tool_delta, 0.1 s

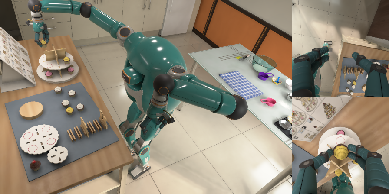R -555 781 1228, 0 100 0, 18 0 98, 36, tips 0 -27 145, 12 26 146, -12 27 146. L 123 693 551, 0 100 -1, -81 -1 -59, 60, tips 0 39 145, 12 -38 146, -12 -37 146. Base. Camera 981, 9 69 72, 99 -13 0

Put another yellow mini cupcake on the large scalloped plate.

R500500538500500500496t500502499i500499500m500498500 L500500500500500500501t500500500i500499500m500500500 B500500500
